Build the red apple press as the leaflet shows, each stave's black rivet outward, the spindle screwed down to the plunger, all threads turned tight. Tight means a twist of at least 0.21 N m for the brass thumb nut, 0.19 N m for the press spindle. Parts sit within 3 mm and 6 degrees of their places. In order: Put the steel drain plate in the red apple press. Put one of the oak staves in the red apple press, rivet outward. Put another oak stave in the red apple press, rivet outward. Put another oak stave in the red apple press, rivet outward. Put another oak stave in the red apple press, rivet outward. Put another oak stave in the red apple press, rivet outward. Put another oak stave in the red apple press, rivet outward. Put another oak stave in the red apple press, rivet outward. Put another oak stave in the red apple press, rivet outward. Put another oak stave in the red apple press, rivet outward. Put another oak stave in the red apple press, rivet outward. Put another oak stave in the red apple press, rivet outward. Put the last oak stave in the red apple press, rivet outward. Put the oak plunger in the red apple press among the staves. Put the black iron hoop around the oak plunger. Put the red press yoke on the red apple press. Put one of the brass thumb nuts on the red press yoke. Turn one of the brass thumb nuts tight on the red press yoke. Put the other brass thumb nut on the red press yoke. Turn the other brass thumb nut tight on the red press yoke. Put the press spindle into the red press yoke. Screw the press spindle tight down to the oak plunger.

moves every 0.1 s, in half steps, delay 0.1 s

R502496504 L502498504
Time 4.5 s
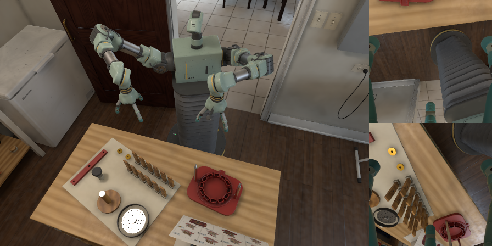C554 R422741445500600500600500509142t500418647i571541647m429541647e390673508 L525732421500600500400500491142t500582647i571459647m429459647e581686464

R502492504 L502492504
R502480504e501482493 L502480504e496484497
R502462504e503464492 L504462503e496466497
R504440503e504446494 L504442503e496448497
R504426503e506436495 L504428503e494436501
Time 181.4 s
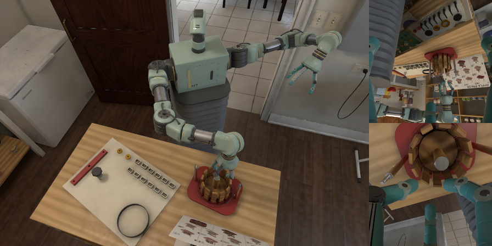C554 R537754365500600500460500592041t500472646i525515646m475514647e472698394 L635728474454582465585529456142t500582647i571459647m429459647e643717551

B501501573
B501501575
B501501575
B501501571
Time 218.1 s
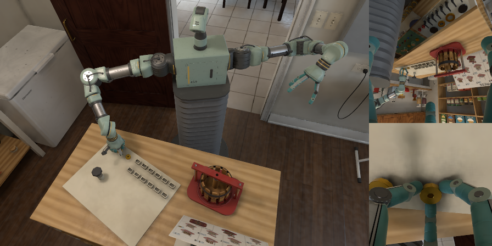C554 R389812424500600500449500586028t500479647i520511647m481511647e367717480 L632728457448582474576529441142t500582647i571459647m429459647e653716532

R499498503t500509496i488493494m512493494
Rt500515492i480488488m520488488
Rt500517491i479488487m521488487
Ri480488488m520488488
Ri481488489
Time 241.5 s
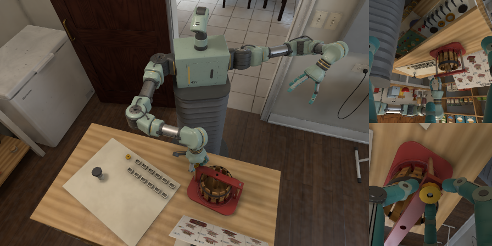C554 R502763376500600500532500595038t500473647i524514646m477513646e438706408 L632728457448582474576529441142t500582647i571459647m429459647e653716532

R498496501500334500500
R499496503500336500500
R499496503500336500500
R497498504502336499500
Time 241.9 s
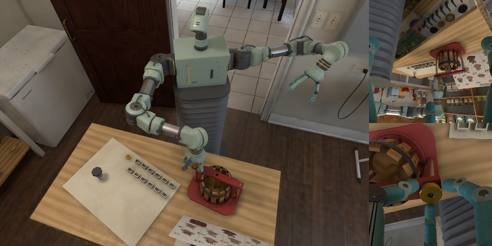C554 R502763376500600500448500585038t500473647i524514646m477513646e439701408 L632728457448582474576529441142t500582647i571459647m429459647e653716532

R496496502501336497500
R496498502501336497500
R496496502499334498500e503488501
R496498502500334500500
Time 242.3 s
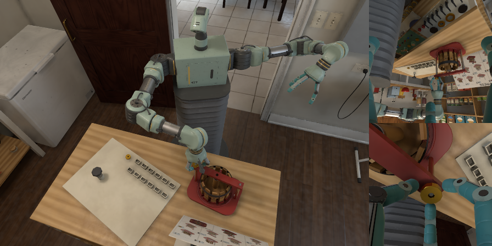C554 R502763376500600500401500514038t500473647i524514646m477513646e439697409 L632728457448582474576529441142t500582647i571459647m429459647e653716532

R497498504500334500500
R497498504500336500500
R497498504500336500500
R499496503499336498500t500502500i498499500m502499500
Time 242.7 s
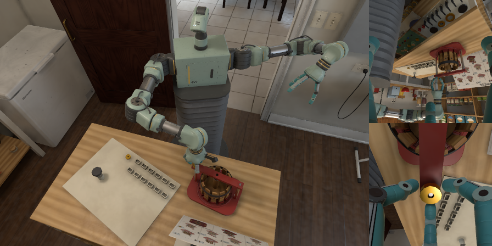C554 R502763376500600500426500433038t500473647i524514646m477513646e439694409 L632728457448582474576529441142t500582647i571459647m429459647e653716532

R496498502500334500500t500505500i492495500m504498500
R498496501502338499500
R496498502500374500500t500505500i496498500m504498500
R497498504500422500500t500505500i501500500m504498500
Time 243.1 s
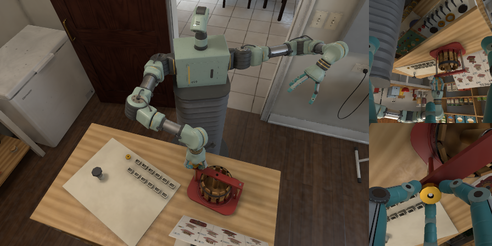C554 R502763376500600500504500400029t500477647i519511647m480512646e440691409 L632728457448582474576529441142t500582647i571459647m429459647e653716532

R497498504t500501500m501499500
Rt500506498i491495497m507496497
Rt500510495i485491493m513493493
Rt500509496i487493494m512494494
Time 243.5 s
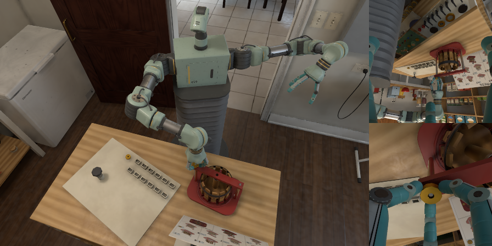C554 R502763376500600500527500404027t500479647i518510647m481511646e440690410 L632728457448582474576529441142t500582647i571459647m429459647e653716532

R498496501500504500500t500511495i486492493m514493493
R496496502500540500500t500512494i484491492m516492492
R496496502500588500500t500513494
R496496502500628500500i483491491m517492492
R498496501500652500500t500513494i482491491m517491491
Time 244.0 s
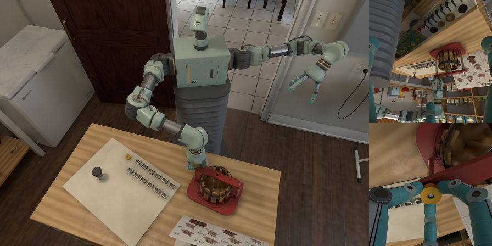C554 R502763376500600500512500401025t500479646i518509646m482510646e440691409 L632728457448582474576529441142t500582647i571459647m429459647e653716532

R499496503500660500500i481491490
R499496503500664500500t500515493i479490489m518489490e498522496
R497496504500664500500t500517492i477489487m521488488
R497496504498666501500
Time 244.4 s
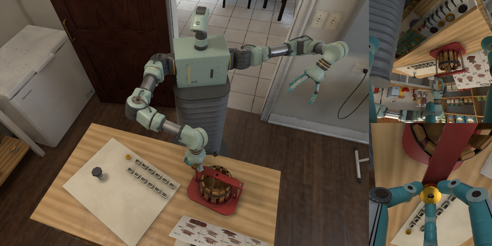C554 R502763376500600501435500424025t500479646i518509646m482510646e440693409 L632728457448582474576529441142t500582647i571459647m429459647e653716532

R497496504498666501500
R497496504498666501500
R497496504500666500500
R497496504500664500500e500530496
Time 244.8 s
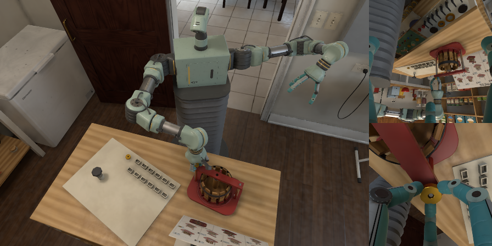C554 R502763376500600500400500501024t500480646i518509646m482510646e439696409 L632728457448582474576529441142t500582647i571459647m429459647e653716532

R497496504500664500500
R497496504500664500500
R497496504500666500500
R497496504500666500500
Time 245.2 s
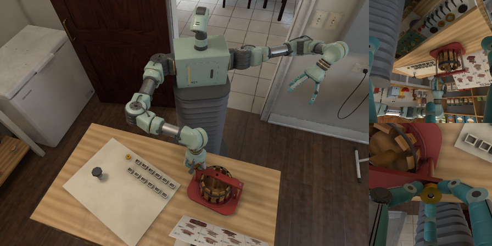C554 R502763376500600500437500577024t500480646i518509646m482510646e438700408 L632728457448582474576529441142t500582647i571459647m429459647e653716532

R498496505500666500500
R498496505500666500500i476490487m520488488
R498496505500664500500
R498496505500664500500
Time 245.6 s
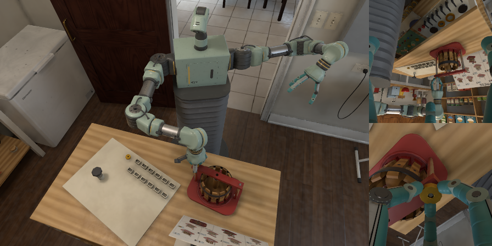C554 R502763376500600500520500598024t500480646i518509646m482510646e438705408 L632728457448582474576529441142t500582647i571459647m429459647e653716532

R500496504500664500500e507540496
R500496504500666500500
R499496503500666500500
R499496503500666500500t500515493i481490489m519492490
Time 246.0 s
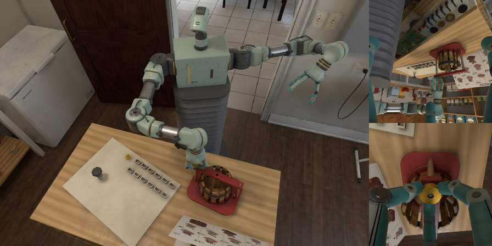C554 R501763376500600500588500548024t500480646i517510646m481508646e438710408 L632728457448582474576529441142t500582647i571459647m429459647e653716532

R499496503500664500500t500506497i492495496m508496496
R499496503500662500500t500499500i501500500m499500500
R499496503500626500500t500498500i501501500m498501500
R499498503500578500500t500498500i502502500m498501500
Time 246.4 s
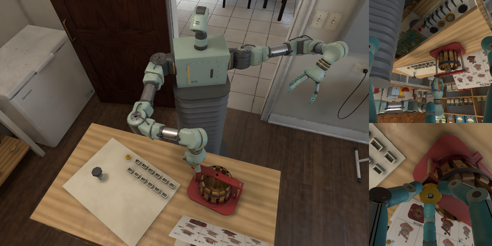C554 R502763376500600500593500463026t500478646i518510646m481509646e439716407 L632728457448582474576529441142t500582647i571459647m429459647e653716533

Rt500497500i503503500m497501500
Rt500496500i505503500m496503500
R496498502m497503500
Rm499503500
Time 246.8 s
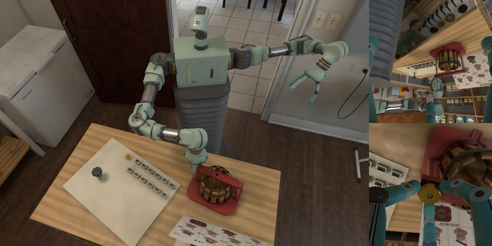C554 R502763376500600500575500434034t500475647i521512646m477511646e440718407 L632728457448582474576529441142t500582647i571459647m429459647e653716532

hold
hold
R497496504500452500500
R497496504500402500500
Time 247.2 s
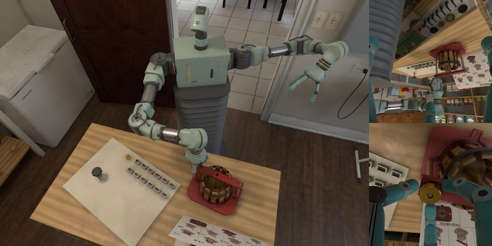C554 R502763376500600500575500434038t500473647i524514647m476514646e440718407 L632728457448582474576529441142t500582647i571459647m429459647e653716532

R496496502500362500500
R496498502500344500500
R496498502500338500500e500470500
R496496502500336500500
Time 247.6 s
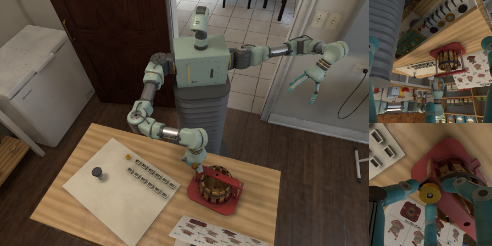C554 R502763376500600500600500497039t500473647i524514647m476514646e439713407 L632728457448582474576529441142t500582647i571459647m429459647e653716532

R497496504500336500500
R499496503499336498500
R499498503502336499500
R497498504502334499500
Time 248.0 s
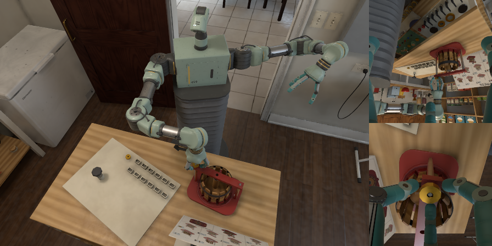C554 R502763376500600500566501575039t500473647i524514647m476514646e438708408 L632728457448582474576529441142t500582647i571459647m429459647e653716532

R496496502500334500500
R496496502499334498500
R496496502499336498500
R496498502500336500500
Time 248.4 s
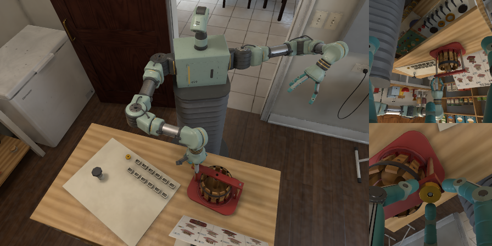C554 R502763376500600500484500599039t500473647i524513647m476514646e438703408 L632728457448582474576529441142t500582647i571459647m429459647e653716532

R498496501500336500500
R499498503500336500500
R499496503500336500500
R497498504502334499500e505486502
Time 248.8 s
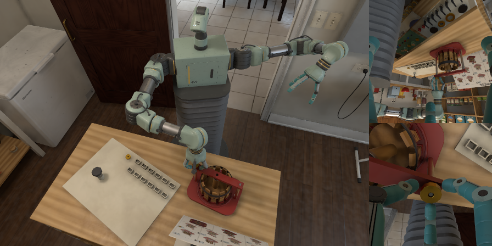C554 R502763376500600500414500551039t500473647i524513647m476514646e439698408 L632728457448582474576529441142t500582647i571459647m429459647e653716532

R496496502502334499500
R496498502502334499500
R496498502499336498500
R496498502499336498500
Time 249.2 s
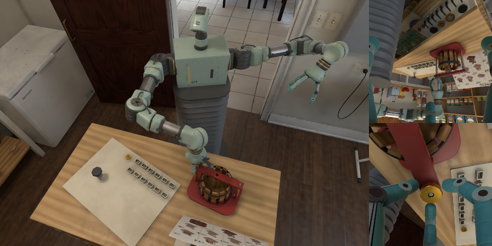C554 R502763376500600500406500466039t500473647i524513647m476514646e439695409 L632728457448582474576529441142t500582647i571459647m429459647e653716532

R497496504499336498500
R497496504500334500500t500504500i496498500m503498500
R499496503500334500500t500505500m508495500
R498498501500342500500t500505500i496498500
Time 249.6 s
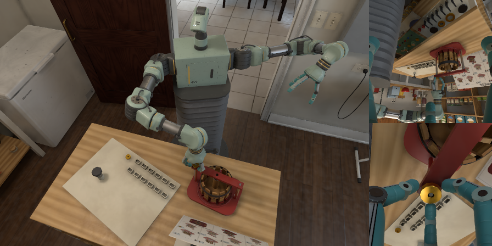C554 R502763376500600500466500406036t500474647i522513647m477513646e440692409 L632728457448582474576529441142t500582647i571459647m429459647e653716532

R498498501500384500500t500505500i496498500m504498500
R497498504500432500500t500505500i496498500m499501500
R499498503500470500500t500501500i499500500m502500500
Rt500507497i492495496m512494495
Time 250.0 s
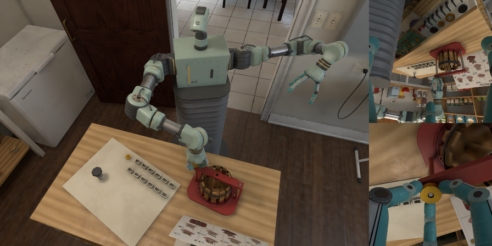C554 R502763376500600500525500403028t500479647i519511647m480511647e440690410 L632728457448582474576529441142t500582647i571459647m429459647e653716532

Rt500512494i485491492m520490491
Rt500513494i485491492m520490490
R496496502500508500500t500515493i482490490m522489488
R499496503500548500500t500522488i474485483m530485480
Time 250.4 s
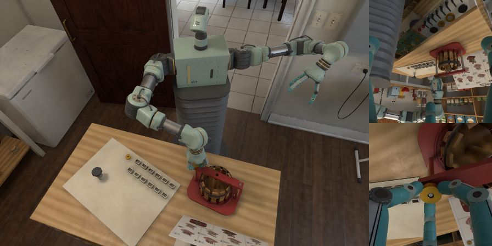C554 R502763376500600500528500404025t500479646i518510646m482509647e441690410 L632728457448582474576529441142t500582647i571459647m429459647e653716532

R499496503500596500500i475486483m529485481
R499496503500634500500t500517491i478489487m524487485
R499496503500654500500t500520489i475487484m527485482
R498496501500662500500t500523487i472486481m530483478e494526496
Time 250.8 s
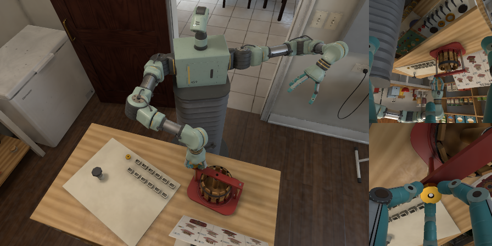C554 R502763376500600500481500402024t500480646i518509646m482510646e441691409 L632728457448582474576529441142t500582647i571459647m429459647e653716532

R498496501498664501500t500525485i469484478m533481475
R496496502498664501500
R496496502498664501500m533482475
R496496502499664498500t500524486
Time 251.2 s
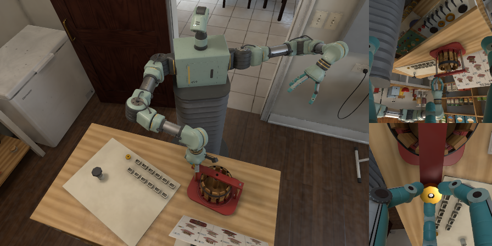C554 R502763376500600500413500451023t500481645i517511646m482508646e440694409 L632728457448582474576529441142t500582647i571459647m429459647e653716532

R496496502499664498500
R496496502500664500500
R497496504500664500500
R497494504500664500500
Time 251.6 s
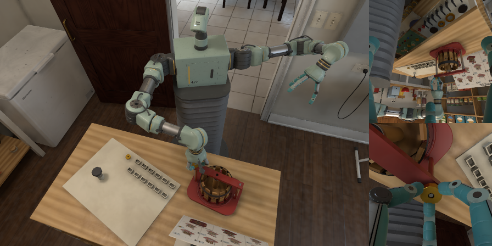C554 R502763376500600500407500535023t500481645i517511646m482508646e439698408 L632728457448582474576529441142t500582647i571459647m429459647e653716532

R497496504498664501500
R497494504500664500500i470482478m534484475
R497494504500664500500
R497496504500664500500
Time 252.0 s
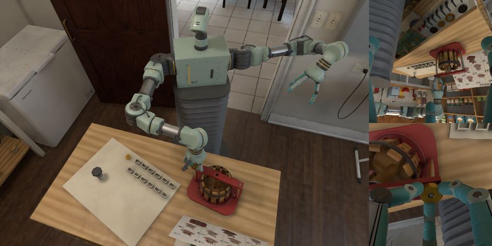C554 R502763376500600500467500594023t500481645i517510646m482509646e438701408 L632728457448582474576529441142t500582647i571459647m429459647e653716532

R498496505500664500500e504536496
R498496505500664500500 Le502502495
R498494505500664500500
R498496505500664500500
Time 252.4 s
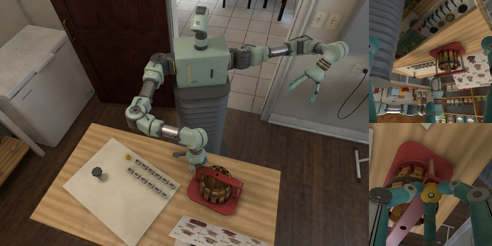C554 R502763376500600500551500586023t500481645i518510646m483509646e438706408 L632728457448582474576529441142t500582647i571459647m429459647e653716533

R498494505500664500500
R498494505500664500500
R498494505500664500500i467487478m531481476
R500494504500664500500i465492478m529476476
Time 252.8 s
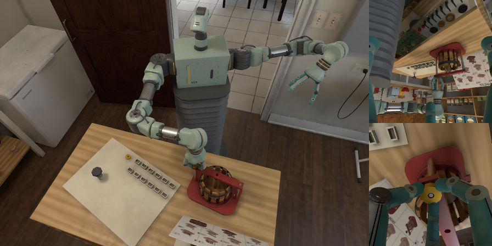C554 R501763376500600500599500516023t500481645i520503645m487515646e438711408 L632728457448582474576529441142t500582647i571459647m429459647e653716532

R500494504500656500500t500523487i464497479m525472476
R502494504500616500500i463499479m524469476
R502494504500570500500i463501479m523467475
Ri463503480m521465476
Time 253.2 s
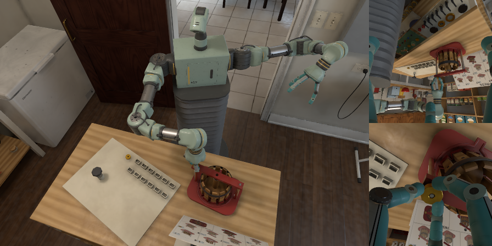C554 R501763376500600500583500444023t500482645i520499644m491519645e439716407 L632728457448582474576529441142t500582647i571459647m429459647e653716532

Ri462505480m519463476
Rt501523487i462506480m519462475
Rt501523487i463508481m519460475
R496494497499506498500t501518491i473507487m519467480
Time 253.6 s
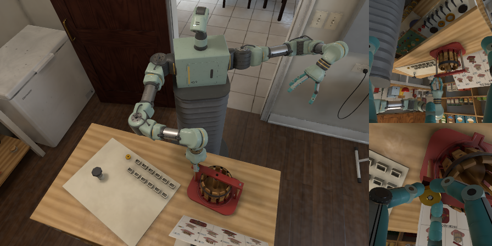C554 R502763377499600500578501438021t500482645i516498643m488518646e440717407 L632728457448582474576529441142t500582647i571459647m429459647e653716532

R496494496500536500500t500506497i492502497m509491495
R493494495500564500500t500499500i503501501m502501500
R496494496500562500500t500498500i504502501m500502500
R496494497500542500500t500497500i503504501m497500500
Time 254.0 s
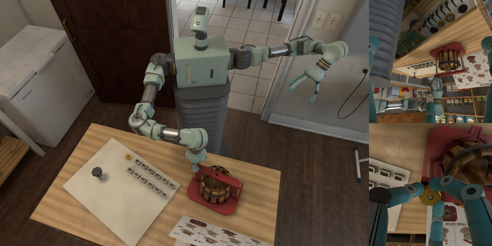C554 R502763377500600501565501424026t500480645i519496644m490521645e440718407 L632728457448582474576529441142t500582647i571459647m429459647e653716532

Rt500496500i502505500m495501500
Rt500494501i506508501m491498501
Rt500494501i507510501m491496501
Rt500497501i503513502m492494501
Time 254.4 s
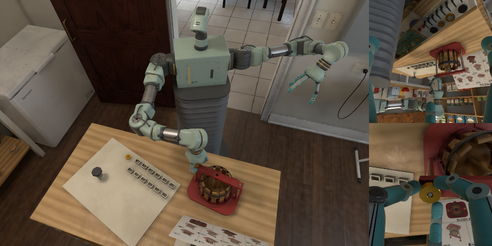C554 R502763376500600501555501416034t500475646i524503645m483520646e440719407 L632728457448582474576529441142t500582647i571459647m429459647e653716532

Ri499509501
Rm498497500
R497498504499476498500m499498500
R499498503499436498500
